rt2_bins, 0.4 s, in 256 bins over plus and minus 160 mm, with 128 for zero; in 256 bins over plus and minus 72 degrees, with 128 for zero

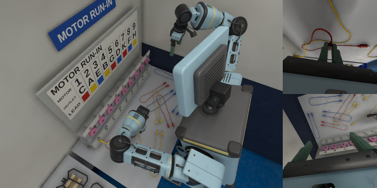R 382 -319 1292, 0 0 -100, 0 100 0, 110. L 428 144 856, 8 50 -86, -98 18 1, 12. Base. Camera 191 444 1910, 28 -49 -83, -87 -48 -1

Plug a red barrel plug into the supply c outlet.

0 128 128 128 128 128 128 0 160 116 128 127 128 55 255 128 128 128
